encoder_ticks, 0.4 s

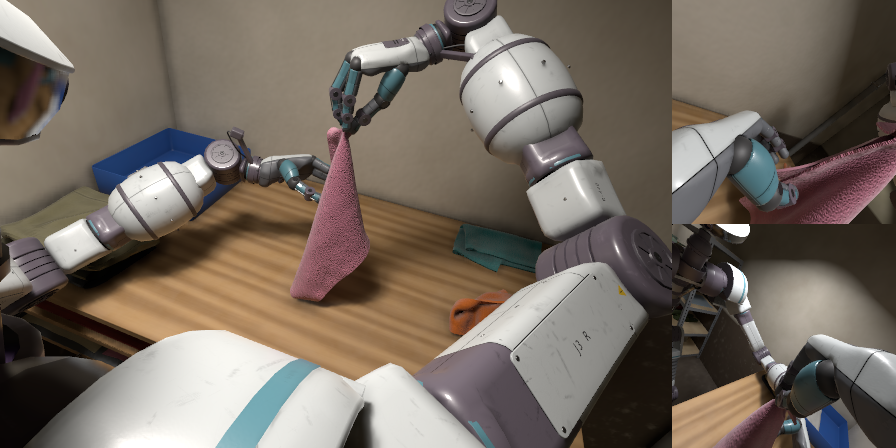R joints 100 33 -55 82 132 -94 -58, 662 -53 422, -17 30 -94, -44 83 35, 0, tips 22 50 153, 29 62 154, 6 63 154. L joints 57 32 -34 93 109 -50 27, 728 -1 226, -37 -91 -17, -93 38 0, 45, tips 22 -25 154, 30 -91 154, 6 -91 154. Torso joints 516. Base. Camera 16 -247 683, 77 24 -58, 35 -93 9
3181,2426,1418,2977,3550,982,1390,0,22,50,153,29,62,154,6,63,154,2697,2416,1660,3105,3286,1478,2358,45,22,-25,154,30,-91,154,6,-91,154,516,0,0,2048

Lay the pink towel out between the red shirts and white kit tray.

3181,2426,1418,2978,3551,982,1390,0,26,85,137,29,40,143,7,52,148,2697,2415,1658,3110,3282,1481,2363,33,22,-32,153,30,-85,154,6,-84,154,516,0,0,2048
